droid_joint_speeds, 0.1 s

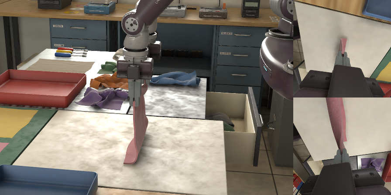R joints -11 55 -9 100 0 35 -80, 503 -104 995, -1 0 -100, 100 1 -1, 6. L joints -11 31 40 67 0 41 101, 507 104 997, 1 0 -100, 100 0 1, 4. Torso joints 823. Base. Camera 331 1312 1456, 11 -93 -34, -99 -12 2

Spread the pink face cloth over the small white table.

[-0.04, -0.14, 0.17, 0.37, 0.00, -0.41, 0.04, 0.93, -0.02, -0.20, 0.24, 0.31, 0.00, -0.34, 0.02, 1.00, 0.000, 0.000, 0.000, 0.00]
